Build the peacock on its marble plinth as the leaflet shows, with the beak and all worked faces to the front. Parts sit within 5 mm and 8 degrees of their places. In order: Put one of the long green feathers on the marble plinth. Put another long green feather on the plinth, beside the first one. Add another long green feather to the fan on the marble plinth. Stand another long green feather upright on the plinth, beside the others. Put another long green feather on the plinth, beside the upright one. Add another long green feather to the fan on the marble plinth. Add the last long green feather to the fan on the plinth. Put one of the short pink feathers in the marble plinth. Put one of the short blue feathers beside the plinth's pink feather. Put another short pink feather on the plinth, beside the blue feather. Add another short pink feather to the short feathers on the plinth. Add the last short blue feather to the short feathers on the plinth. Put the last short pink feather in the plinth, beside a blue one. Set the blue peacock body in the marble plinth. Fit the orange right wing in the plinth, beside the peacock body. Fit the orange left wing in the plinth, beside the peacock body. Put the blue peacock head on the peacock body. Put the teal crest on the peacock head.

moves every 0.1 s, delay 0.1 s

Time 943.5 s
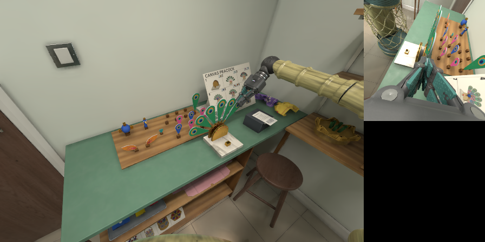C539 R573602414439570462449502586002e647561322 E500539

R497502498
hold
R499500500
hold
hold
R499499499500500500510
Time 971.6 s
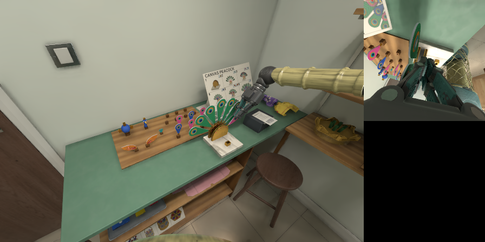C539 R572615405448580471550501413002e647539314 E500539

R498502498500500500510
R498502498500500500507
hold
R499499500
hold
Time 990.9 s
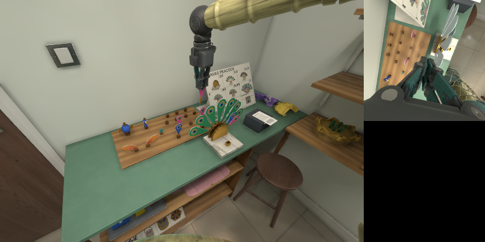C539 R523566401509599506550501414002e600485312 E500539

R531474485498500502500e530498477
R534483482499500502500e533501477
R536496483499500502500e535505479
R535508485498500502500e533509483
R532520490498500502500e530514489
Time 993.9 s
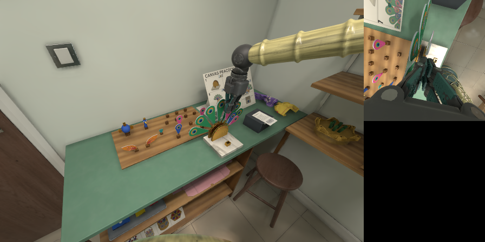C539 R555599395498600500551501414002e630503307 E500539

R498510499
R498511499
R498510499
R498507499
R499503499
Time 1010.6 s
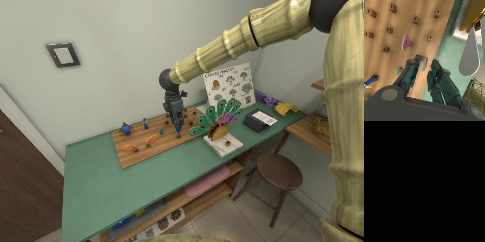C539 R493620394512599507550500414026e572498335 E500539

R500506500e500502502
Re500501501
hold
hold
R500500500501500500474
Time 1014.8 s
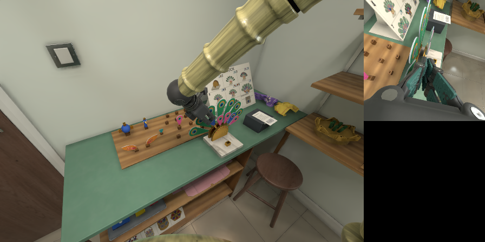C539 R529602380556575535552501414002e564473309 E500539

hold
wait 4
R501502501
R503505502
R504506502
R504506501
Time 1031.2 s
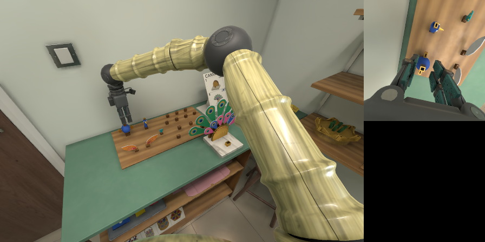C539 R424619402500600500550500413037e527525350 E500539

hold
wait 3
R501500500
hold
hold
hold
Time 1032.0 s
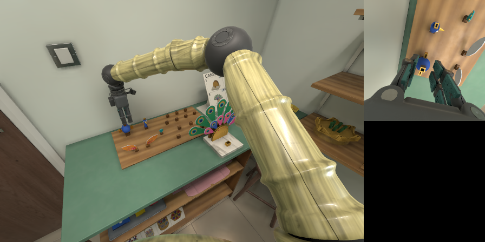C539 R425619402500600500550500413037e527525350 E500539

R500501499
R500503499
R500506500
R500509500
R500509500
R500508499
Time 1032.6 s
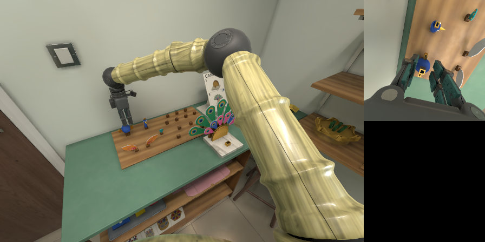C539 R425622402500600500550500413037e527526350 E500539

R500507499e501505502
R500505500
hold
hold
R500500500500500500463
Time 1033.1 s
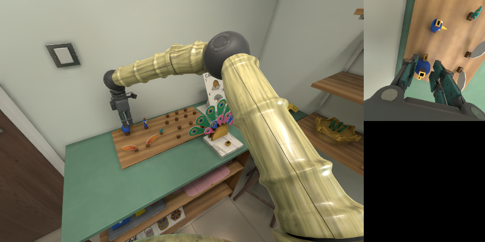C539 R425624402500600500550500413037e527528351 E500539

R500500500
hold
hold
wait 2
R500498500
R500495500
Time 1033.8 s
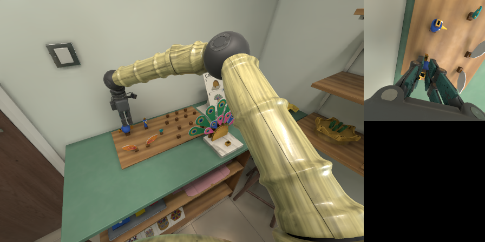C539 R425624402500600500550500413014e527528351 E500539

R500490500
R500486499
R500480499e503491497
R502474499e505489496
R506468499e509485494
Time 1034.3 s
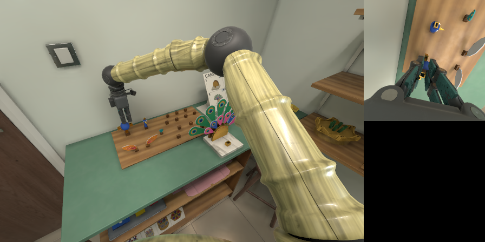C539 R425617402500600500550500413014e528523349 E500539

R510464498e512482493
R515461497e517479493
R520460496e522478492
R526460496e526477491
R531461495e530477490
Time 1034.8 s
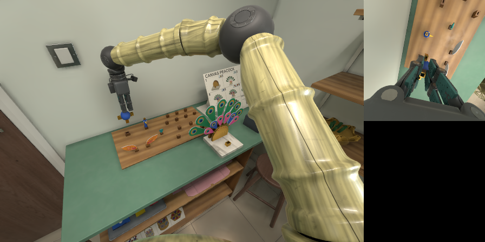C539 R433597401500600501550501413014e539511345 E500539

R535464493e535478489
R538469491e538480489
R542476490e541482488
R545481489e543484487
R547487487e545487487
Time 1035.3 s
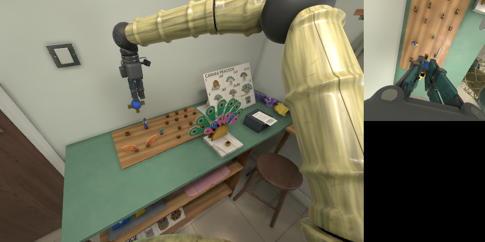C539 R454580396500600501550501413014e561500338 E500539

R549492485e547490486
R551496484e548493485
R551499484e549495484
R552500484e548496483
R552501483e548498481
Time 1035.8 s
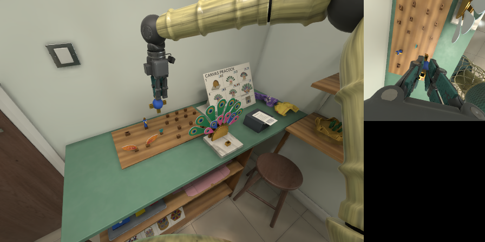C539 R481576388499600501550501413014e588496329 E500539

R552501483e548500479
R552500483e547502478
R552500484e547504477
R552500483e546506475
R552501483e545508474
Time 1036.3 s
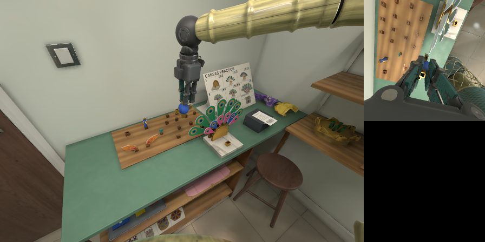C539 R509577379499600501550501413014e614498316 E500539

R552501484499499499500e544510473
R550503485e542512473
R548506488e539515475
R545512493e535517479
R541518498e530518483
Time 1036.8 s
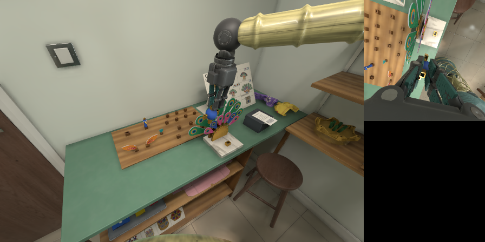C539 R537578371500600500551500414014e637505302 E500539

R536524503e524519490
R531530508e519520495
R526536512e514520501
R522540515e510520505
R517538514e507517507
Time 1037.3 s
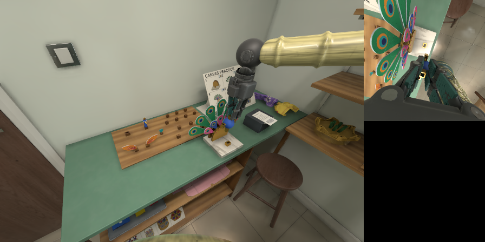C539 R555596375500600499551499414014e646516300 E500539

R513535512e505516507
R510530509e503512506
R507525506e502510505
R503517503e502507504
R501512501
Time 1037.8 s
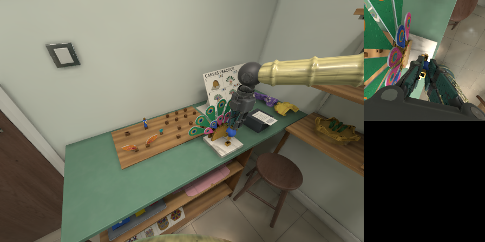C539 R560612380500600500551500414014e648523303 E500539

R500506500
R500503500
hold
hold
hold
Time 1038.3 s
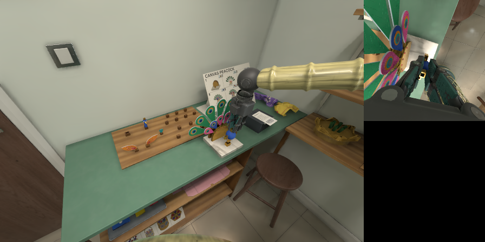C539 R561614380500600500551500414014e648523304 E500539

hold
hold
R499500500
hold
hold
R499499500
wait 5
R500502500
R500505500
R500506500
R499506500
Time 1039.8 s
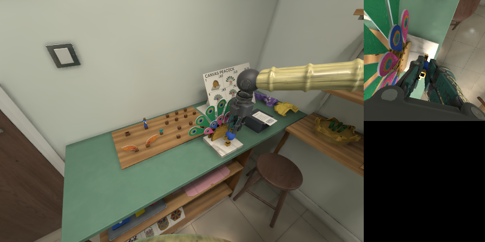C539 R561616380500600500551500414014e648524304 E500539

R499507499
R499508499
R500508500
R500507500
R500505500
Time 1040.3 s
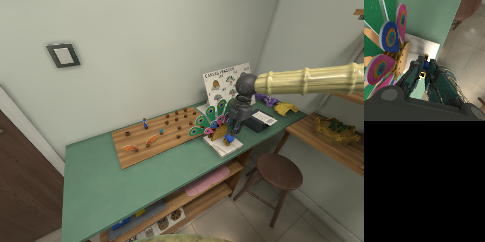C539 R561621380500600500551500414014e648525306 E500539

R500503500
hold
hold
R499501500500500500510
Re501504501
R500501500
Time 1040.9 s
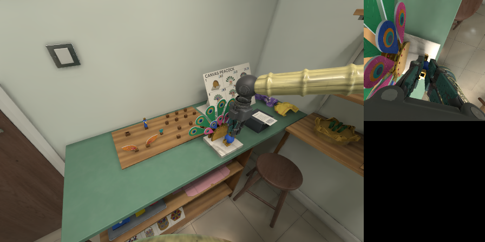C539 R560621380500600500551500414024e648526306 E500539

hold
hold
hold
R499498500
R499495500
R499490500
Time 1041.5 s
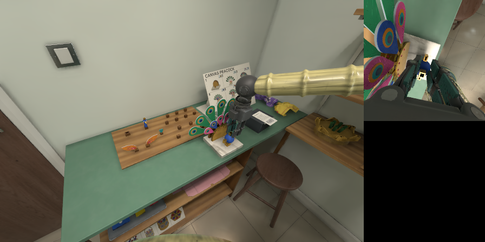C539 R561621380500600500551500414024e648525306 E500539

R499485499
R496480497
R493474496e499491495
R488469494e497489495
R484465491500500500503e494485495
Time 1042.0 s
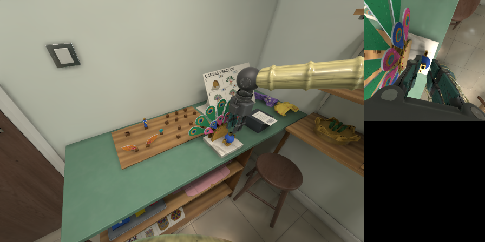C539 R558610379500600500551500414024e647521303 E500539

R477463489e490482497
R471464488e486480501
R465470489499500501500e481480506
R461475492e477480510
R457480496e472481515
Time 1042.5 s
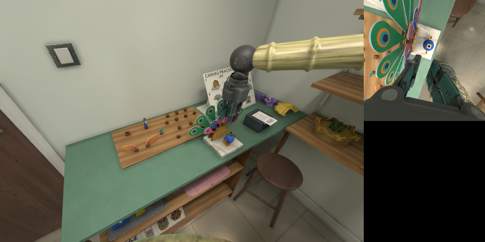C539 R543592373499600500551500414027e638510304 E500539

R454485500e467483520
R450491504499500501500e463485523
R448496507e460488525
R447499510e458491527
R446500510500500501500e457493526
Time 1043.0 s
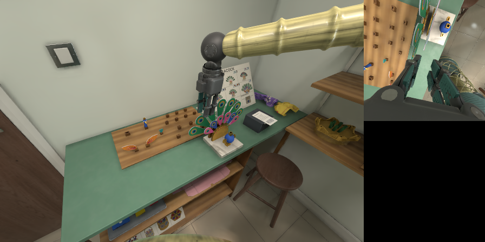C539 R514586375499600499551499414027e617502317 E500539

R447502510500500502500e457495524
R449505510e458497523
R451511509e459501523
R454517508e461505522
R458523506e464508521
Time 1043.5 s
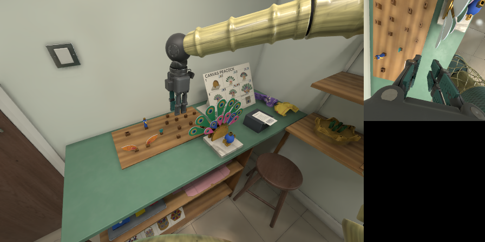C539 R489589380498600498551500414027e593501331 E500539

R461529504500500502500e466510520
R464535503e468514520
R467540502e469516519
R471541502e472517518
R476539501e475517516
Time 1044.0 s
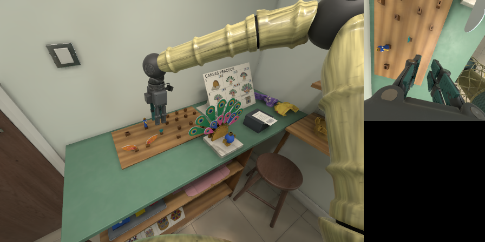C539 R469607382496600498551500414027e574509342 E500539

R481535501501501501500e480516513
R486530501
R491522500
R495515500
R497509500
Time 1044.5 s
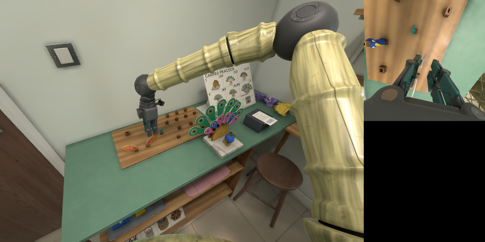C539 R460624382496600498550501413027e565515347 E500539

R499505500
R500502500
hold
hold
R500502500
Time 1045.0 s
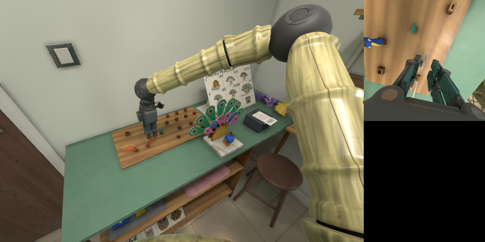C539 R460625382496600498550501413027e565515347 E500539

R499504500
R499509500e500508504
R500514500
R500517500
R499515500
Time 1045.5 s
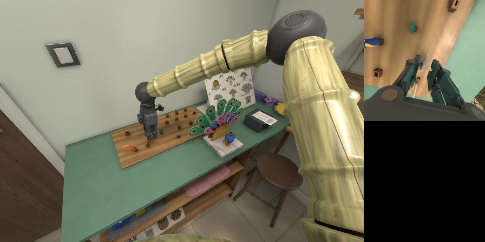C539 R459632382496600498550501413027e564518349 E500539

R500511499
R500507500
R500504500
R500501500499500500500
hold
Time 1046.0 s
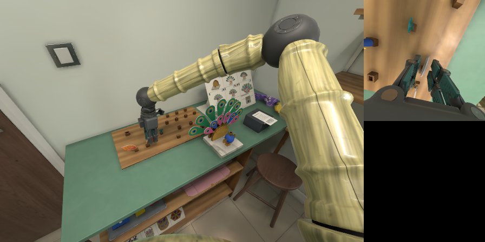C539 R460635382496600498550500413027e563520350 E500539

R500500500500500500473
hold
hold
hold
hold
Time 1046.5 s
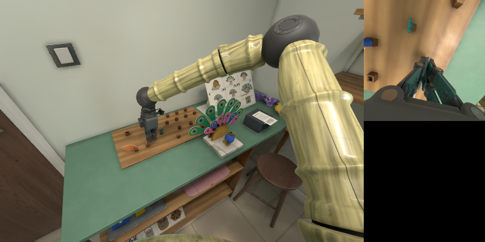C539 R459635382496600498550500413002e563520350 E500539

hold
R500498500
R500495500
R500490499e504498499
R500486499
R501480500
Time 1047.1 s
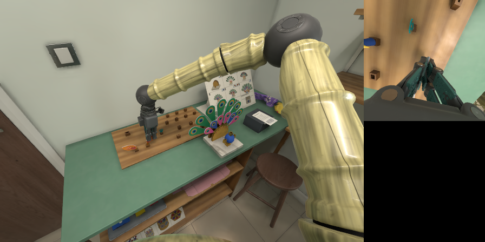C539 R459631382496600498550500413002e564518349 E500539

R503474500e509489493
R507468500e513487491
R511465500e516485489
R516461501e520483487
R521459501e524483486
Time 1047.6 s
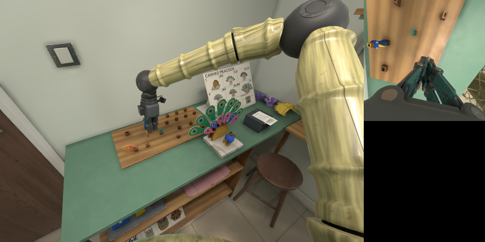C539 R466611382495600498550501413002e572510343 E500539

R527460500e528483484
R532462499500500499500e531484482
R535465499e533487481
R538469498e535489480
R542476496500500499500e537492480
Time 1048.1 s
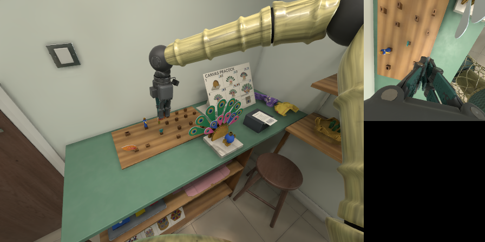C539 R482593382496600499550501413002e590502333 E500539

R545481494e539494479
R548488492500500498500e541498479
R550493490e542501478
R552498489e543503476
R553499488e544506474
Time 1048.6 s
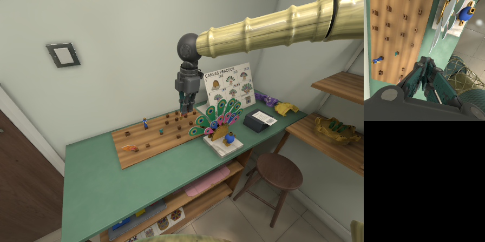C539 R509587377497600499550501413002e613502320 E500539

R553501488500499499500e544508473
R553501488e543510472
R553501489500500498500e541512472
R552503491e538514472
R549506495e534516475
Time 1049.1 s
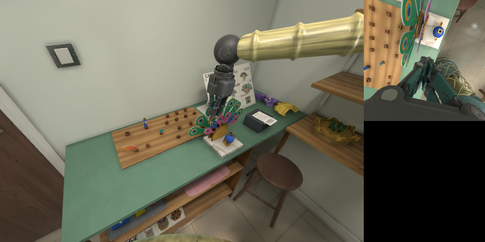C539 R540588371498600500550501414002e637508304 E500539

R546510500e530518479
R541516506500500498500e524518486
R537521512e518518492
R532526517e513518498
R527529520e508517503
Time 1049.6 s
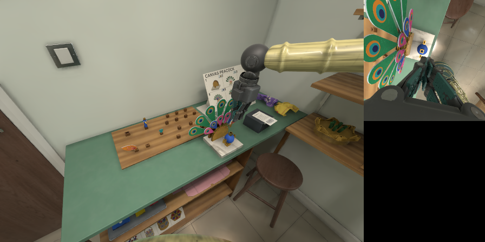C539 R559596375499600500551500414002e650518297 E500539

R521530521501500499500e504514507
R516530519e502513508
R512526514501500499500e501511508
R508522510e501509506
R504517506
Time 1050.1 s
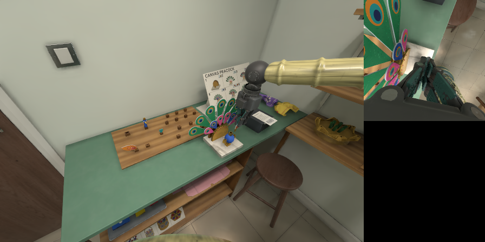C539 R568611384500600500551500414002e651525301 E500539

R502511503
R500506501
R499503500
R499502499
hold
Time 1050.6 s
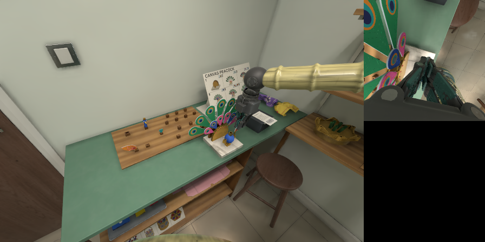C539 R569615385500600501551500414002e651526302 E500539

hold
R500499500
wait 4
R500503501
R501506502
R501507502
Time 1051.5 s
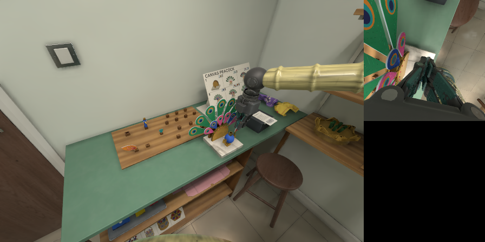C539 R569616385500600500551500414002e651526302 E500539

R500506500
R499508499
R499510499
R499508500e500505503
R499503500e500504502
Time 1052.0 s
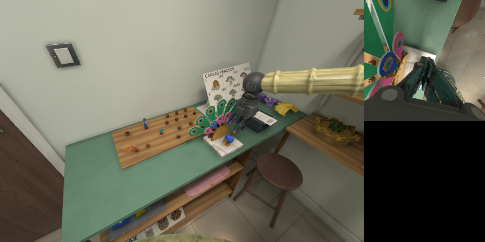C539 R569621385500600500551500414002e651528303 E500539

Re500502501
hold
hold
hold
R500500500500500500510
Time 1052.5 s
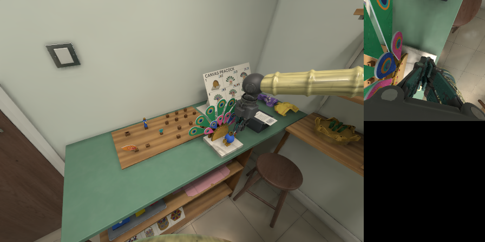C539 R569621385500600500551500414002e651528304 E500539

R500500500500500500507
hold
hold
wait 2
R499498500
R499495500
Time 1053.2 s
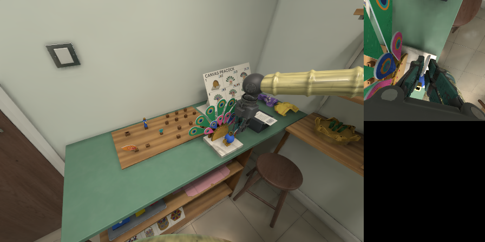C539 R569621385500600500551500414013e651528304 E500539

R499490499
R499485499
R499479499
R497475497e500493494
R494472492e501493493
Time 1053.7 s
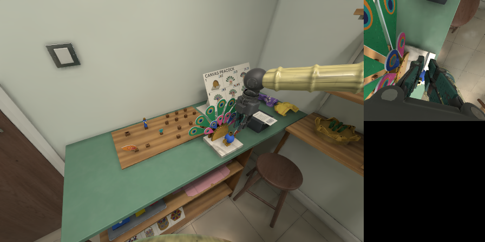C539 R568612384500600501551500414013e651525301 E500539

R490472487e500490492
R484474480e498487492
R478478475500500499513e496486494
R471483474e492485499
R464488475e486484505
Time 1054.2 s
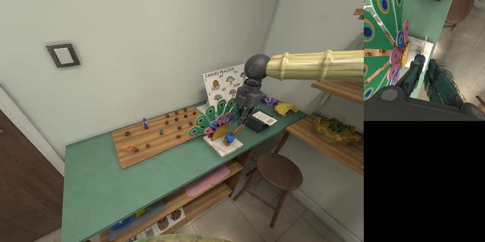C539 R558599374501600501551501414027e649518298 E500539

R458493480e480482511
R454495485e473481518
R449496491500500500500e467481524
R446499497e461482528
R444500501500500500500e456484530
